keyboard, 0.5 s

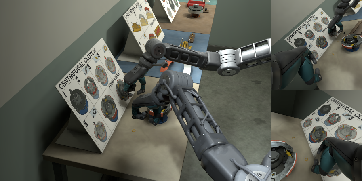R -1 734 1087, 0 100 -1, -90 -1 -44, 10, tips 17 29 107, 18 65 108, 6 43 74, -10 40 66. L 39 642 795, 0 100 -1, 80 0 -60, 7, tips 17 -31 107, 18 -63 108, 6 -43 74, -10 -40 66. Base. Camera 802, 0 55 84, 100 -1 0

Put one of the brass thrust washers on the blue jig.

R> a5 f33 w1 q2 x2 thumb 0 2 0 index 0 1 0
